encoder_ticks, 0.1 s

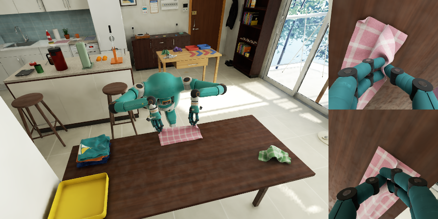R joints 107 68 -53 120 80 -88 -137, 529 -122 98, 37 16 -92, -76 -51 -40, 0, tips 0 -3 144, 12 2 146, -12 7 146. L joints 108 73 -55 121 -98 87 94, 527 145 101, 36 -14 -92, 89 36 29, 0, tips 0 8 146, 12 -5 147, -12 -5 146. Torso joints 313. Base. Camera 1479 -254 959, -80 15 -58, 21 98 -5
3264,2826,1441,3419,2956,1048,491,0,0,-3,144,12,2,146,-12,7,146,3278,2874,1421,3428,936,3034,3117,0,0,8,146,12,-5,147,-12,-5,146,313,0,0,2048

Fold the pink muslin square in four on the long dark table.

3269,2824,1442,3408,2959,1045,484,0,0,6,140,12,-4,143,-12,-1,143,3283,2871,1422,3416,939,3037,3110,0,0,-3,140,12,4,143,-12,3,143,313,0,0,2048
